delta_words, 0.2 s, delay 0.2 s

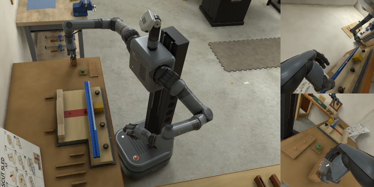R -399 1360 1661, -2 100 3, 23 4 -97, 42, tips 17 16 124, 26 74 125, 6 75 125, -13 40 67. L 47 1248 886, -60 74 29, 68 67 -31, 49, tips 17 -14 123, 27 -79 124, 6 -79 124, -13 -40 67. Base. Camera 1454, 6 72 69, 100 -8 0

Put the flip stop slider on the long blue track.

R right 0 close 18t503529492i499484496m500485495r500500498 L open 1t500500500i500501500m500500500r500500500 B500500500
